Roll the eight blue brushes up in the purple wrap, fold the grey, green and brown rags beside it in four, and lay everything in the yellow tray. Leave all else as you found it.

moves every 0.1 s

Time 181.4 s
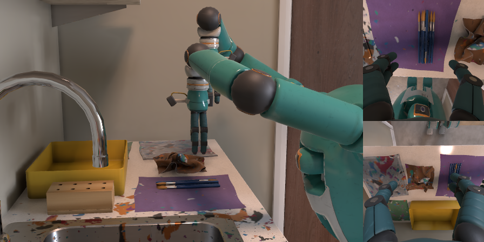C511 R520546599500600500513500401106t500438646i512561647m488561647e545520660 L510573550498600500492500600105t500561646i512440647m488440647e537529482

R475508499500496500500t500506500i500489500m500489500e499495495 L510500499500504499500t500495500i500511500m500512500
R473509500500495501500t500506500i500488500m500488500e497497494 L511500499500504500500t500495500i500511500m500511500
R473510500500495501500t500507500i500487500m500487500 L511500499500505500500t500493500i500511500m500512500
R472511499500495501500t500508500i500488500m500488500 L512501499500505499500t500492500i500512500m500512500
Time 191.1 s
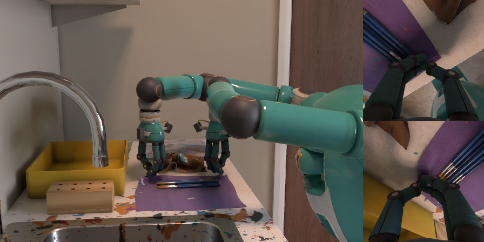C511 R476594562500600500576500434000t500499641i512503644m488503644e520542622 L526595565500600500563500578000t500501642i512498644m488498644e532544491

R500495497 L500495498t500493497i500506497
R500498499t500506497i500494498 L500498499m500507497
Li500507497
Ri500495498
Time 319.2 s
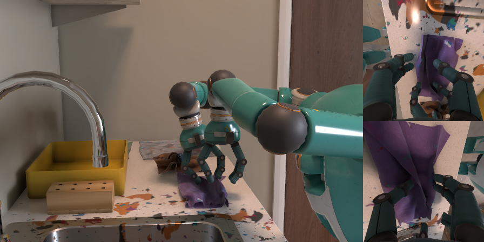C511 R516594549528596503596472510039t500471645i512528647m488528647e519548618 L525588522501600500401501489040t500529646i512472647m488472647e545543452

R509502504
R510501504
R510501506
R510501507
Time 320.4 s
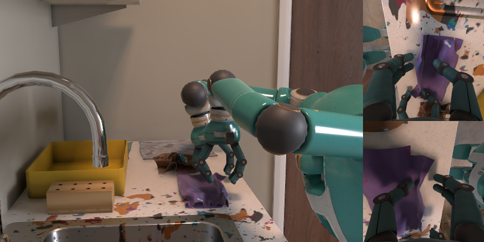C511 R523595562527596503596473510039t500471645i512528647m488528647e521548633 L525588522501600500401501489040t500529646i512472647m488472647e545543452

R500500517
R499500517
R498500518
R498500518
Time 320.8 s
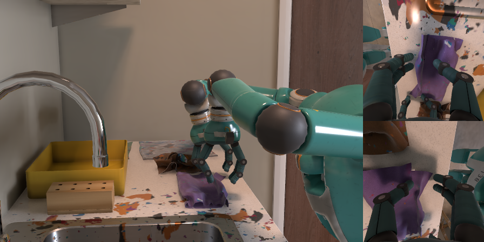C511 R523595570527596503596473510039t500471645i512528647m488528647e523549640 L525588522501600500401501489040t500529646i512472647m488472647e545543452

R499500515
R500499512
R500494507500500503500
R501488503499500507500
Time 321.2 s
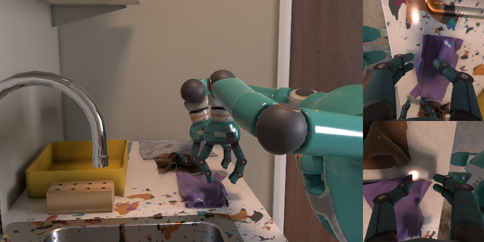C511 R523594575526597503596474510039t500471645i512528647m488528647e525548645 L525588523501600500401501489040t500529646i512472647m488472647e545543452

R502485501499500509500
R502486500499500509500e504486503
R501491499e503490503
R500497500500500502500
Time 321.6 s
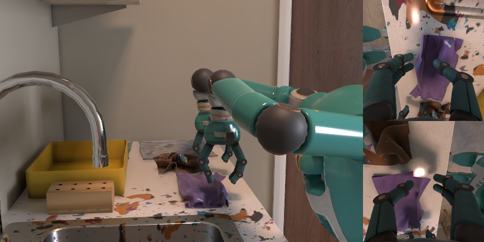C511 R523589575514599502598486511039t500471645i512528647m488528647e527543647 L525588522501600500401501489040t500529646i512472647m488472647e545543452

hold
R500501500
Rt500503500i500496500m500496500 Lt500496500i500503500m500503500
R500500497500500501500t500505500i500495500m500495500 L501500500t500495500i500505500m500510500
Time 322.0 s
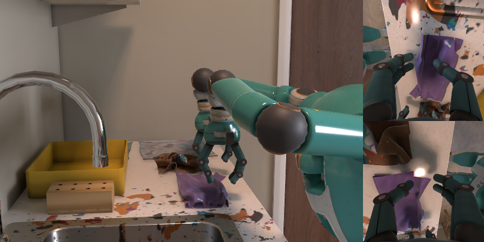C511 R523589575514599502598486511038t500472645i512527647m488527647e527543646 L525588522501600500401501489038t500528646i512473647m488472647e545543452

R500501493500500502500i500495500m500495500 L502501500t500495500i500505500m500505500
R500501489500500503500t500505500i500495500m500495500 L503503500t500495500i500505500m500505500
R500501487499500504500t500505500i500495500m500495500 L503504500t500495500i500505500m500504500
R500502486499500504500t500502500i500499500m500499500 L503504501t500498500i500501500m500502500
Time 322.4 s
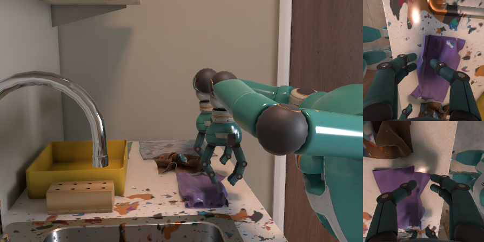C511 R523589571509600501599491511025t500478645i512521647m488521647e525543643 L526589523501600500401501489025t500521646i512479647m488480647e546543452

R500502485500500504500t500503499i500497499m500497499 L504503501t500494498i500505499m500505499
R499502485500500505500t500502500i500498500m500498500 L504504501t500498500i500502500m500501500
R499503486499500504500t500504499i500497499m500497499 L503505500t500494499i500505499m500504499
R500503489499500503500t500508497i500494498m500494498 L503505501t500501501i500500501m500499500
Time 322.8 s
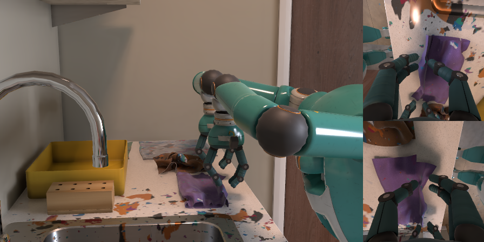C511 R523590564503600501599497511020t500481645i512518646m488518646e523543637 L528591523501600500401501489017t500517645i512483646m488483646e546544452

R500503491500500503500t500500501i500500501m500500501 L503505501i500499500
R500506495i500501501m500502501 L502507500t500503501
R500509498t500496502 L500510499
R500511500i500501500m500501500 L500511500
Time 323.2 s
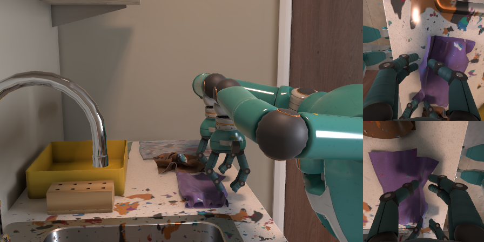C511 R523593562500600501599500511019t500482646i512517647m488518647e522544635 L528594523501600500401501489020t500519646i512482646m488482646e546546451

R500512500 L500512501501501501500
R500511500 L500511500
R500509500 L500509499500500500500
R500506501e501498503 L500505500
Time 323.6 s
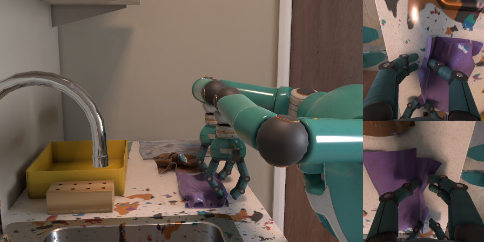C511 R523598562500600501599500511020t500481646i512518647m488518646e522547635 L529599523500600500401500489020t500519646i512482646m488482646e546548451

Re501497503
hold
L500500500
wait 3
Rt500501500i500499500m500499500 Lt500499500
R499500499t500502500 L499500500t500498499
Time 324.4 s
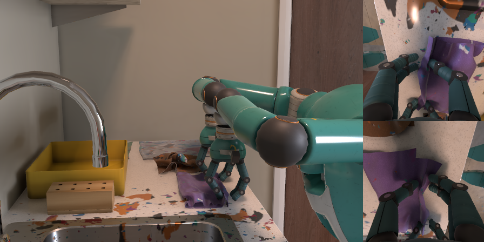C511 R523598562500600501599500511019t500481646i512518647m488518646e522546636 L529599523500600500401500489020t500519646i512482646m488482646e546548451

R498500499t500506498i500496499m500496499 L497500500t500494498i500503499m500503499
R497500500t500501500i500499500m500499500 L497500500t500496500i500504500m500504500
R497500500t500504499i500497499m500497499 L497500499t500497501
R497500500t500501501i500498501m500498501 L497500499t500497501i500503501m500503501
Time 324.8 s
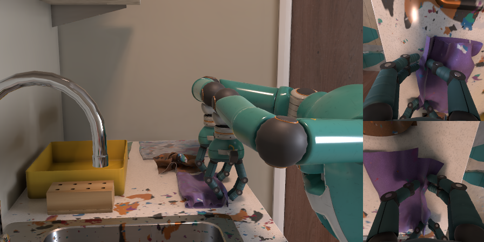C511 R521598562500600501599500511014t500485645i512516646m488516646e522546635 L527599523500600500401500489012t500514645i512485646m488485646e545548451

R497500499t500504501i500496501m500496501 L497500500t500496500i500504500m500504500
R497500499t500504501i500496501m500496501 L497500500t500495500i500505500m500504500
R497500500t500505500i500494500m500494500 Lt500495500i500505500m500505500
Rt500506500i500494500m500494500 L499500500t500495500i500505500m500504500
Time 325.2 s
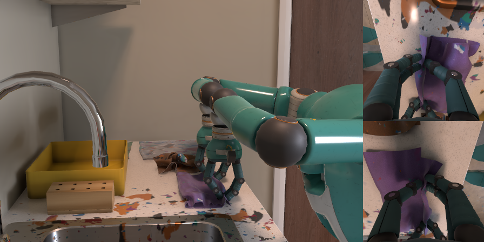C511 R520598562500600501599500511004t500490646i512511647m488511647e522546635 L526599523500600500401500489003t500509645i512490647m488489646e545549451

Rt500506500i500494500m500494500 L499500500t500495500i500505500m500505500
Rt500505500i500494500m500494500 Lt500495500i500505500m500505500
Rt500506499i500493499m500493499 Lt500495500i500505500m500505500
Rt500503498i500496498m500497498 Lt500497499i500507499m500506499
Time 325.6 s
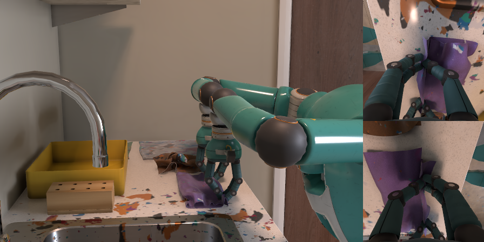C511 R520598562500600501599500511000t500493647i512506648m488506648e522546635 L526599523500600500401500489000t500506647i512492648m488493647e545549451

Rt500509496i500492497m500492497 Lt500498499i500508499m500507499
Rt500514493i500489495m500489495 Lt500493497i500505497m500504498
Rt500517492i500487494m500487494 Lt500487494i500508495m500507496
Lt500482492i500512494m500511495
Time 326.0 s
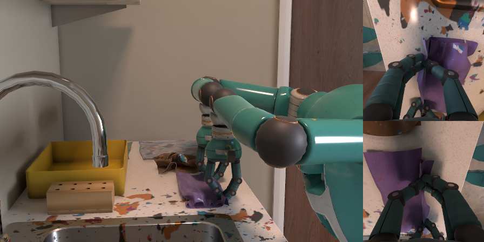C511 R520598562500600501599500511000t500494646i512506648m488506648e522546635 L526599523500600500401500489000t500506647i512493648m488494647e545549451

Rt500516492 Lt500482491i500514494m500512494
hold
Li500514494
hold
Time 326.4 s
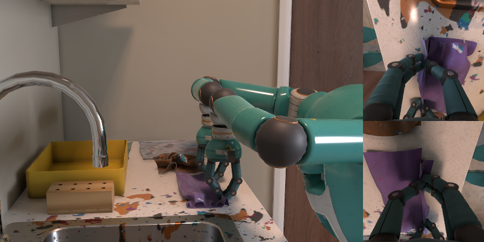C511 R520598562500600501599500511000t500494646i512506648m488506647e522546635 L526599523500600500401500489000t500505647i512493648m488494647e545549451

hold
hold
hold
hold
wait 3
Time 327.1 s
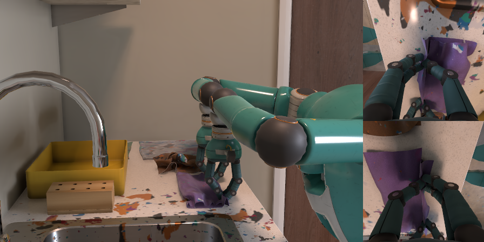C511 R520598562500600501599500511000t500494646i512506648m488506647e522546635 L526599523500600500401500489000t500505647i512493648m488494647e545549451

hold
R502498500499500505500 L501498500499500505500
R503495500498500511500 L503495500499500510500
R505492501498500515500 L504492501499500514500
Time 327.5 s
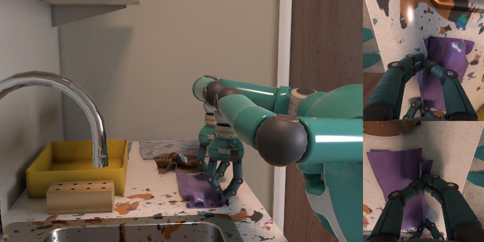C511 R520597562492600499599508511000t500494646i512506648m488506647e523545636 L526598523493600499401493489000t500505647i512493648m488494647e546547451

R505491501498500516500 L504491501499500517500
R504491501498500516500 L504491501498500517500
R504492501499500516500 L503491500498500516500
R502492500499500513500 L502492500499500513500
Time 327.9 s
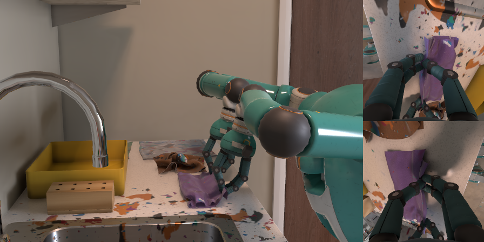C511 R522593562468595497594532510000t500494646i512506648m488506647e523540636 L527594523468595497406468490000t500505647i512493648m488494647e546543451

R500492499499500510500 L500492500499500510500
R499493500499500508500 L499492500499500509500
R499493500499500508500 L499492500499500508500
R498492500499500508500 L499493500499500507500
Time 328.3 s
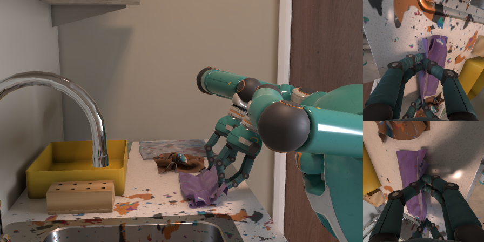C511 R521590562455589495589545509000t500494646i512506648m488505647e524538635 L527591523455589495411454491000t500505647i512493648m488494647e546541451

R498493500500500507500 L498493500499500507500
R498494500500500506500 L498494500499500506500
R499496500499500505500 L499496500499500505500
R500498500 L500498500500500503500
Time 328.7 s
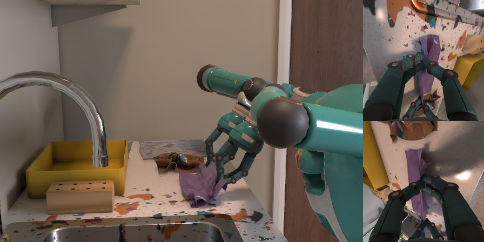C511 R520587562446584494584554509000t500494646i512506648m488505647e524536634 L526588523446584494416446491000t500505647i512493648m488494647e546540453

R500499500 L500499500t500484492
hold
hold
hold
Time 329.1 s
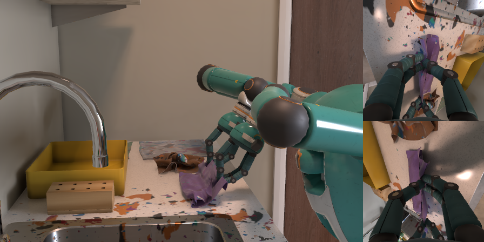C511 R520586562446584494584554509000t500494646i512506648m488505647e524536634 L526588523446584494417446491000t500505647i512493648m488494647e546540453

hold
hold
R502502500501500496500 L501502500500500496500
R503504501501500492500 L503504500501500491500e503497497
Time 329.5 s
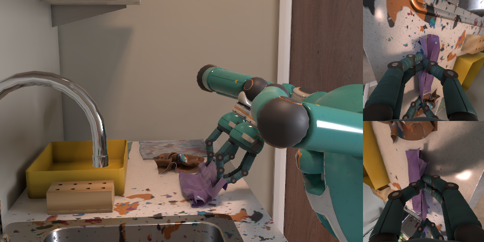C511 R521587562448585495585552509000t500494646i512506648m488505647e524536634 L526588523448585494415448491000t500505647i512493648m488494647e546540452

R504505501501500489500 L505505500501500488500e503498495
R506505501501500486500 L505505501501500486500e500505497
R506506500502500484500e501503504 L505507501502500484500e500507497
R505507500502500483500 L505508500502500484500
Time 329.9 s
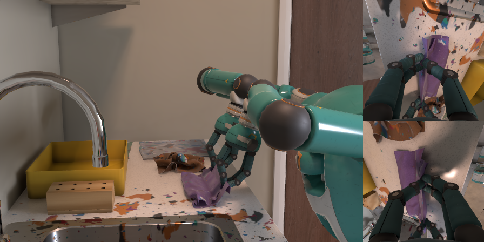C511 R524590562467594497594534510000t500494646i512506648m488505647e524538636 L529591523467594497406467490000t500505647i512493648m488494647e547541451

R504507500502500484500 L504507500502500484500
R503508500502500485500 L504508500501500484500
R501507500501500485500 L501507500501500486500
R498507500501500486500 L499507500501500486500
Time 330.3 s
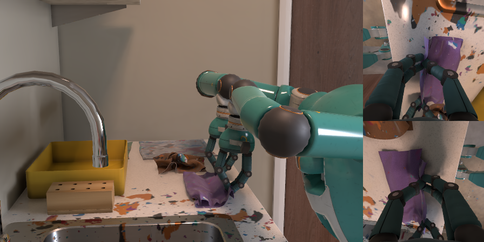C511 R525593562490599499599510511000t500494646i512506648m488505647e523542636 L531594523490599499401489489000t500505647i512493648m488494647e546544451

R497507500501500487500 L498507500502500486500m500512495
R497506500501500487500 L497507500502500487500
R498506500501500488500 L497506499501500489500
R498506500501500492500 L498506500500500492500
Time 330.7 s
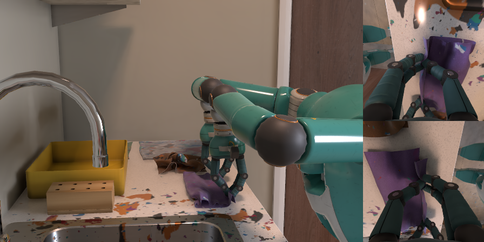C511 R525596562510600501599490511000t500494646i512506648m488505647e522546636 L530597523509600501401510489000t500505647i512493648m488494647e545548452

R499505500501500499500 L498505500500500499500
R499504500500500506500 L499504499499500506500
R499503500499500509500 L500503499499500509500
R499502500499500509500 L499502500499500509500
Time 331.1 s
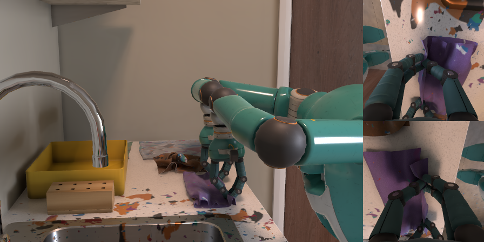C511 R524598562505600501599495511000t500494646i512506648m488505647e522547636 L530599523505600501401505489000t500505647i512493648m488494647e545549451

R500501500 L499502500
R500501500500500502500
hold
hold
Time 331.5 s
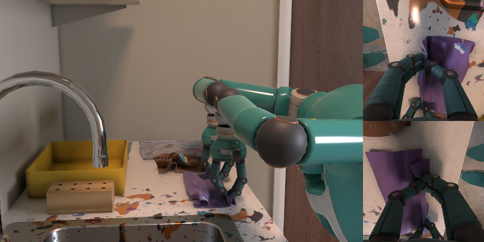C511 R524598562500600500599500511000t500494646i512506648m488505647e522546636 L529599523500600500401500489000t500505647i512493648m488494647e545548451

hold
R500501500 L500501500
L500502500
R500502500
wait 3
R499501500t500511494i500491495m500492496 L499502500t500489494i500510495m500508496
R498501500t500503497i500497497m500497498 L498502500t500497497i500504497m500503498
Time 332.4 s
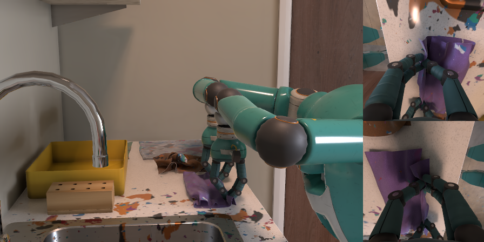C511 R524598562500600501599500511000t500494646i512506648m488505647e522547636 L529599523500600500401500489000t500505647i512493648m488494647e545549451

R497501500t500493499i500506499m500507499 L497502499t500508499i500495499m500493500
R496501500t500496500i500503500m500503500 L496502499t500504499i500499499m500498500
R496500499t500489500i500510500m500511500 L496501500t500511500i500491500m500489500
R497500499t500495500i500506500m500505500 L497501500t500506500i500496500m500493500
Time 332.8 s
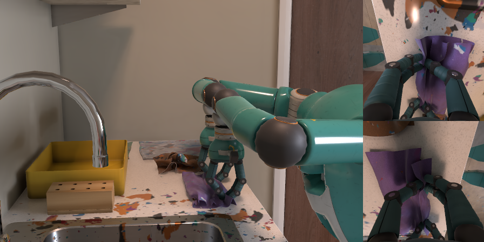C511 R522599562500600501599500511005t500488645i512510646m488510646e522547636 L528600523501600500401501489004t500511645i512490646m488491646e545549451

R497500500t500493500i500509500m500509500 L497501500t500511500i500492500m500487500
R497500500i500505500m500505500 L497500499i500496500m500494500
R497500500t500494500i500506500m500506500 L498500499t500511500i500494500m500492500
R497500499 L497500500t500510500i500494500m500493500
